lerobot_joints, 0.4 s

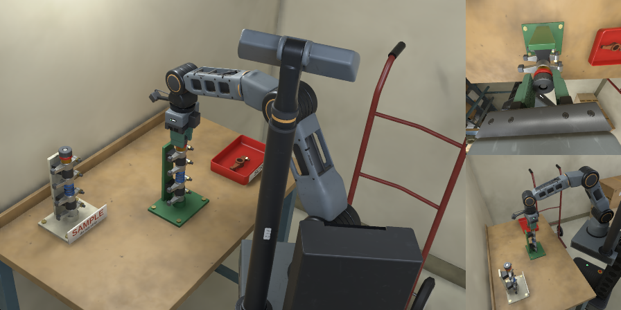R joints -50 25 83 0 72 165, 379 380 251, 0 0 -100, 91 -42 0, 32. Torso joints 538. Base. Camera -984 293 1202, 81 -4 -59, 2 -100 8
{"j1.pos": -50.0, "j2.pos": 25.1, "j3.pos": 83.4, "j4.pos": 0.0, "j5.pos": 71.8, "j6.pos": 165.0, "grip.pos": 35, "t1.pos": 538.4, "forward.pos": 0.0, "left.pos": 0.0, "turn_left.pos": 0.0}

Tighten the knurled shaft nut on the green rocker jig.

{"j1.pos": -50.0, "j2.pos": 25.1, "j3.pos": 83.3, "j4.pos": 0.0, "j5.pos": 71.7, "j6.pos": 167.7, "grip.pos": 47, "t1.pos": 538.4, "forward.pos": 0.1, "left.pos": 0.0, "turn_left.pos": 0.0}
